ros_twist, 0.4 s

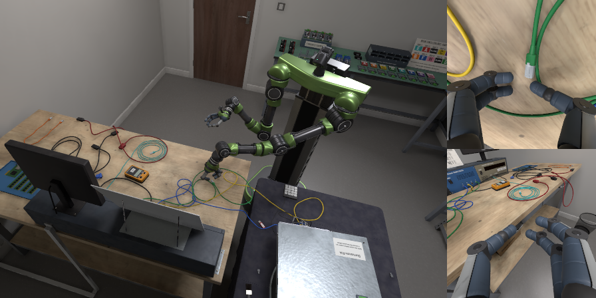R 431 -471 981, 87 -36 -35, -38 -92 0, 22, tips 0 -17 146, 12 31 147, -12 13 147. L 697 -201 863, -5 2 -100, 95 -32 -5, 24, tips 0 21 129, 12 -20 131, -12 -20 131. Base. Camera 1472 408 2107, -58 -41 -70, -64 76 8

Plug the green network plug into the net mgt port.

right_twist: {linear: {x: 0.000, y: 0.000, z: 0.000}, angular: {x: 0.00, y: 0.00, z: 0.00}}
right_gripper: {position: 0.022}
right_thumb: {thumb_x: 0.000, thumb_y: 0.000, thumb_z: 0.000}
right_index: {index_x: 0.000, index_y: 0.000, index_z: 0.000}
right_middle: {middle_x: 0.000, middle_y: 0.000, middle_z: 0.000}
left_twist: {linear: {x: 0.031, y: 0.034, z: -0.001}, angular: {x: -0.01, y: -0.02, z: 0.00}}
left_gripper: {position: 0.024}
left_thumb: {thumb_x: 0.000, thumb_y: 0.000, thumb_z: 0.000}
left_index: {index_x: 0.000, index_y: 0.000, index_z: 0.000}
left_middle: {middle_x: 0.000, middle_y: 0.000, middle_z: 0.000}
cmd_vel: {linear: {x: 0.000, y: 0.000}, angular: {z: 0.000}}
